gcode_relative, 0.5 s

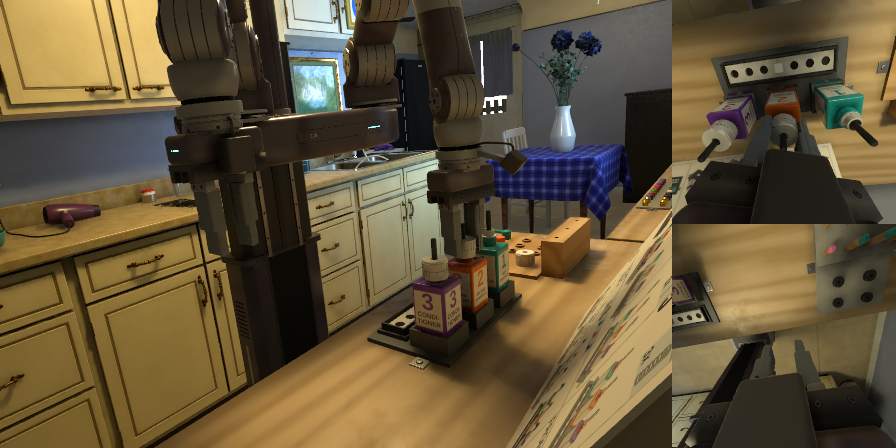R 285 -374 228, -1 1 -100, 1 -100 -1, 30. L 390 -31 135, 0 0 -100, 30 95 0, 35. Base. Camera 715 -634 347, -69 69 -23, 72 68 -11

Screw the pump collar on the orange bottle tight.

T2 G91 G1 X0.1 Y0.3 Z0.0 A0.0 B0.0 C-0.2 S50.2
